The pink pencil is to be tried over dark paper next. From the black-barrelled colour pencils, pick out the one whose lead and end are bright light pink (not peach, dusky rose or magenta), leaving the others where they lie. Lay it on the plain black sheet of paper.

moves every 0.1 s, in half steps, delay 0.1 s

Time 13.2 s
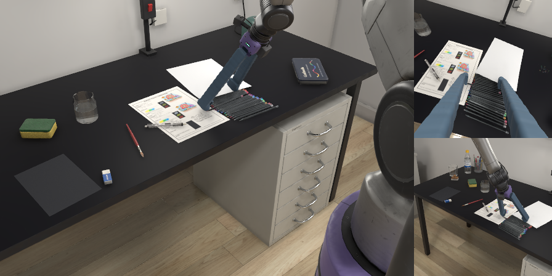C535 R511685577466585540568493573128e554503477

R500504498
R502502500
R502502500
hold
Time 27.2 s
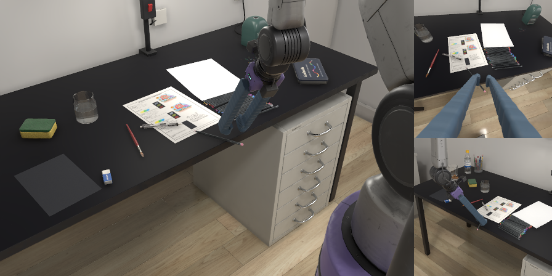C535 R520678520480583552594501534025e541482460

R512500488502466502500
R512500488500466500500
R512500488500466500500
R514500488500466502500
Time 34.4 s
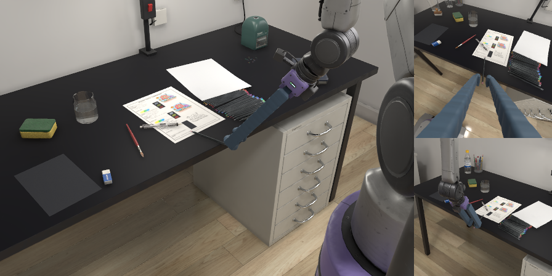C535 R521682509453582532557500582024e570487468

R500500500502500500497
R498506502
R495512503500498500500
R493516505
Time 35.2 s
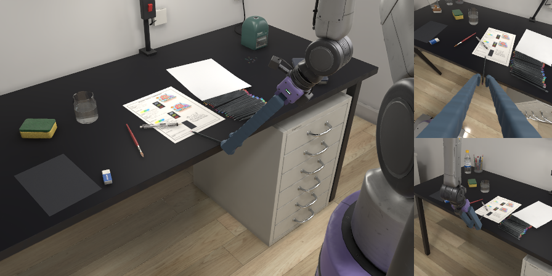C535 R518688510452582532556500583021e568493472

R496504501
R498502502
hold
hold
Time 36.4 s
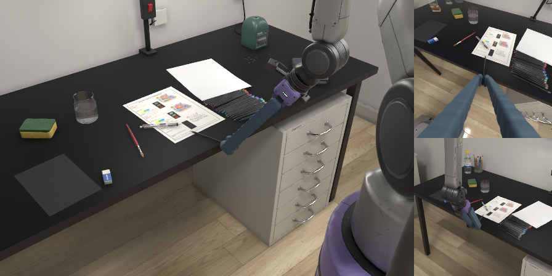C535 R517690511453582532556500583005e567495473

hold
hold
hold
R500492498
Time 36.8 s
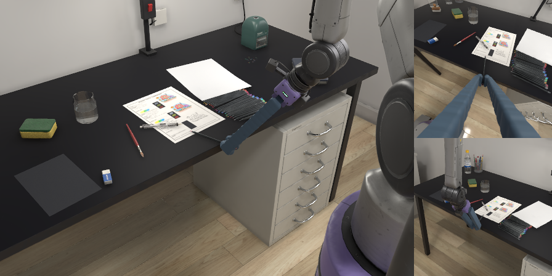C535 R517690511453582532556500583004e567495473

R500486498
R500476498
R502466500
R502464500
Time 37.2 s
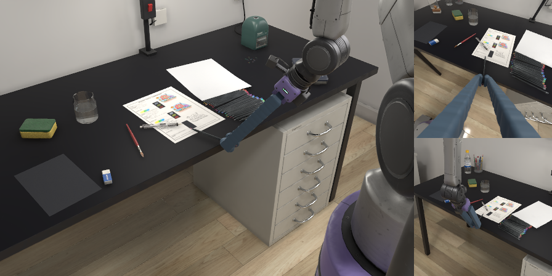C535 R517686511453582532556500583004e567493472

R500466498
R500474498
R500482498
hold
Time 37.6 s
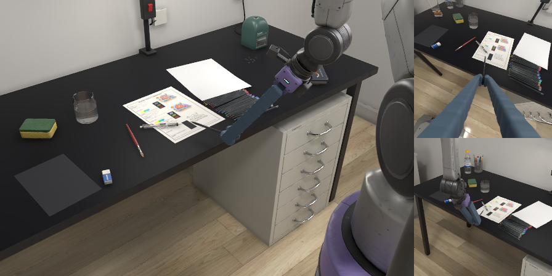C535 R517680511453582532556500583004e567486467

hold
hold
hold
R493494497
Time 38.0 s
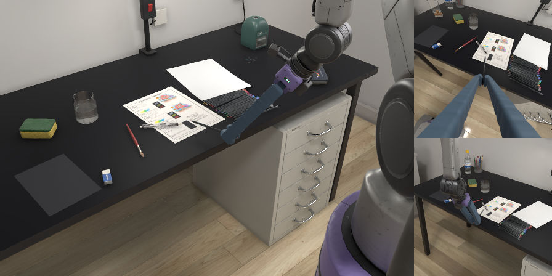C535 R517680511452582532556500583004e567486467

R483490491
R470482484500502500500
R456478475
R441478468498504500500
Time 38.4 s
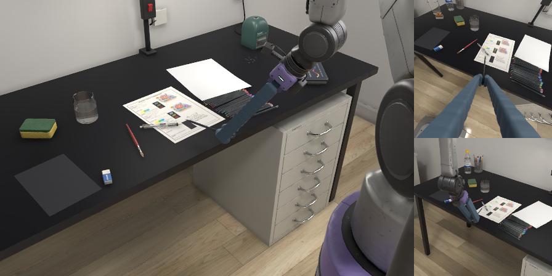C535 R512678509453582532557500582004e563484465

R429478464498504500500
R420482458498504500500
R415486453498506500500
R411490453498506500500
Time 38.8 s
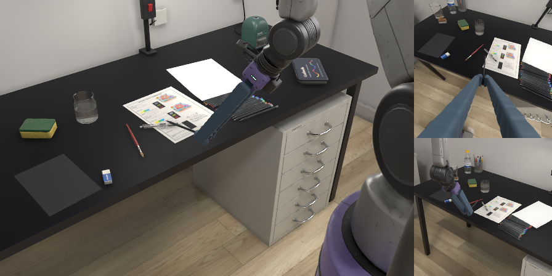C535 R498674502455583533559500581004e547479458

R409492452498506500500
R411492455498506500500
R411492453498506500500
R411492453498506500500
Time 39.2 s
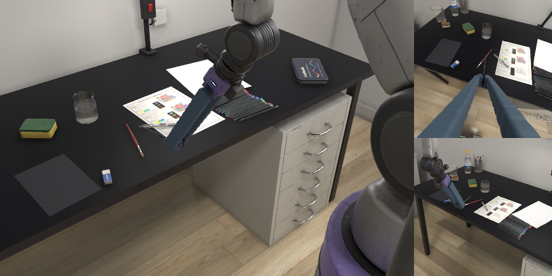C535 R478673492458584534564500577004e525476448

R411492455498506502500
R411492455498506500500
R411492453498506500500
R412494451498506500500
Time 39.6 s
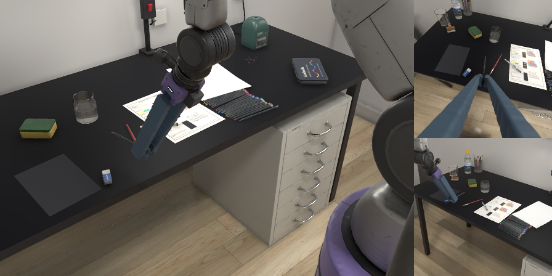C535 R455672481462585536568500573004e506474435

R411492455498506500500
R411492455498506500500
R411492453498506500500
R417496456498504502500
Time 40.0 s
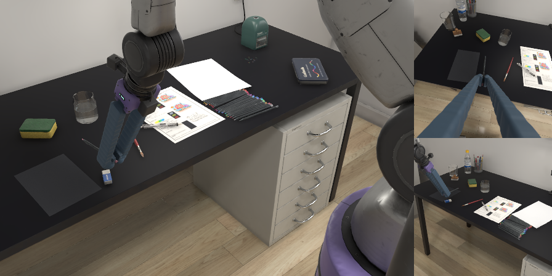C535 R438671472465586536572500569004e491474419

R422502459498502502500
R429508464498502502500
R435510467
R444510471
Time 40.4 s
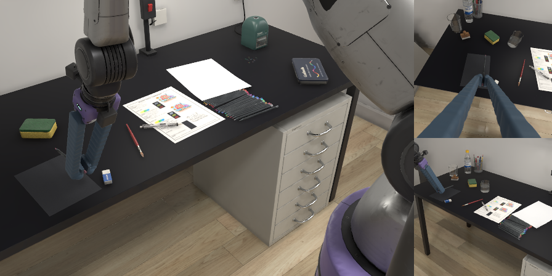C535 R418673463467587536574500567004e480476409

R454510475
R466506483
R479500490
R493498495
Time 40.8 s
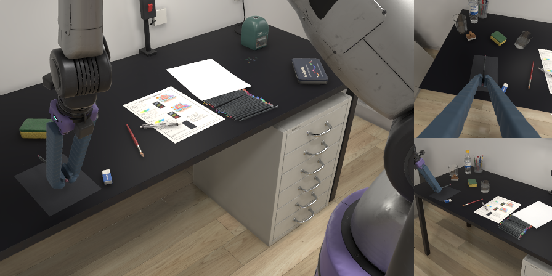C535 R409675459467587537574500567004e474480404

hold
R502496498500500500500
R502496498
hold
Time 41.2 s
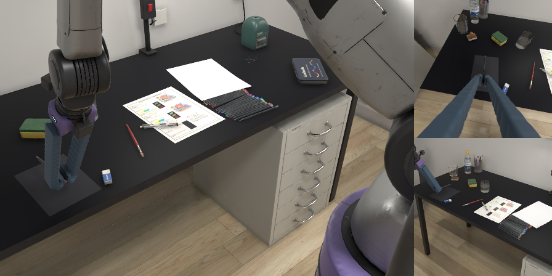C535 R408675458466587536574501567004e473481404

R500498500500500498500
R502502502
R504508503
R507520507
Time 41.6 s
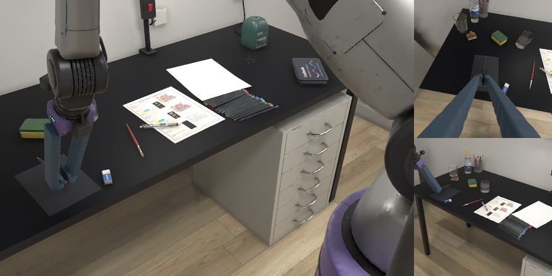C535 R408676458467587536574500567004e473481404

R508530510
R508530510
R507524505
R504518503
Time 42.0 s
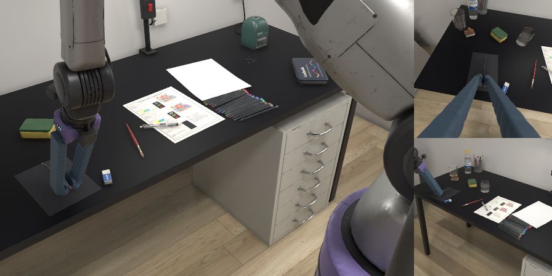C535 R410683460467587536574500567004e470486407

R502514500
R502512500
R500508498
R500504498
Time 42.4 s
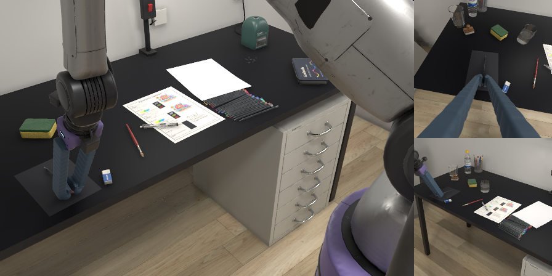C535 R410686461467587536574500567004e468489409

R500506498
hold
hold
R500500500
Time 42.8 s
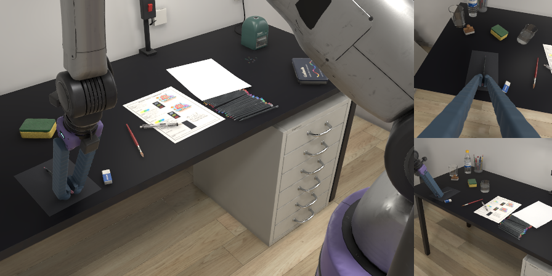C535 R410686461467587536574500567004e468490409

R500494500500502500510
R500494500502502500508
hold
hold
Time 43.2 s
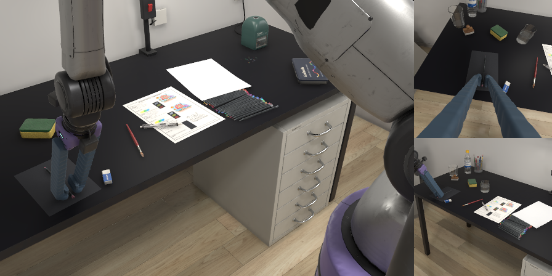C535 R410686460468587537575500566014e468489408

R502496500500500500510
hold
hold
hold
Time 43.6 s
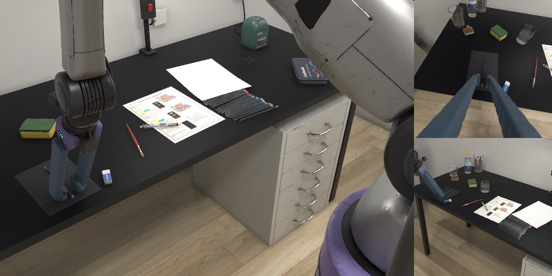C535 R410686461468587537575500566024e468489408

R500496498500500500506
R500492498
R502488498
R505482497
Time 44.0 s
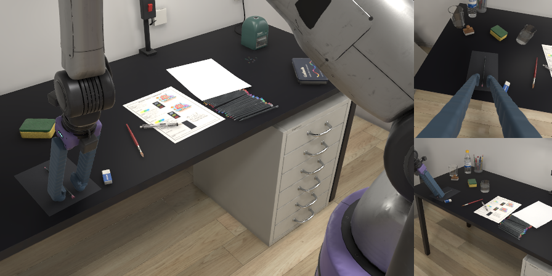C535 R410685460468587537575500566030e468489408

R505472495
R513458486
R521442477
R531430467
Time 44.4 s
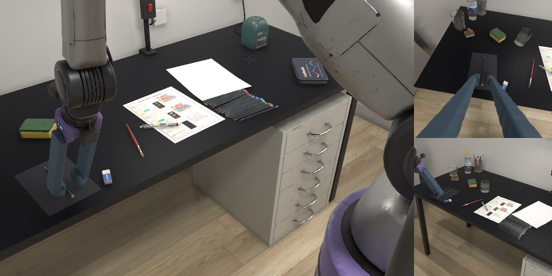C535 R411680459467587537575500566030e471484405

R536424462
R536430462
R531440465
R523456474
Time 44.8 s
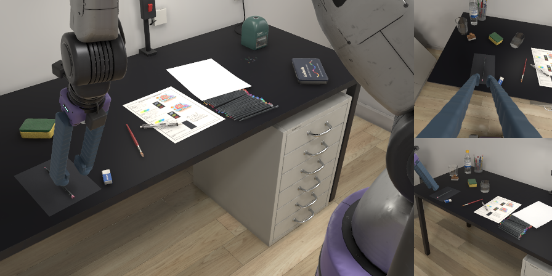C535 R419663450467587537575500566030e481470397

R517472485498500500500
R507486493
hold
hold
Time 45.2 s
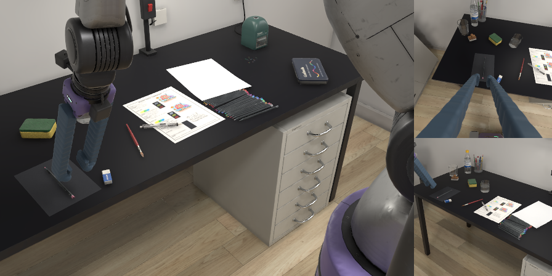C535 R421658448467587537575500566030e487464393

hold
hold
hold
hold
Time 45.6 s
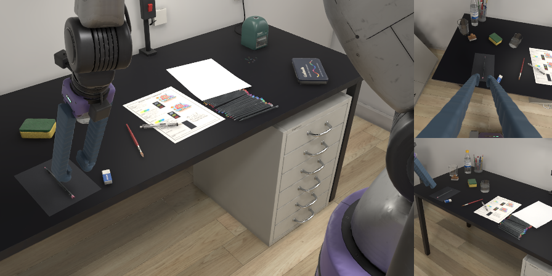C535 R421658447467587537575500567030e487464393

hold
hold
hold
hold
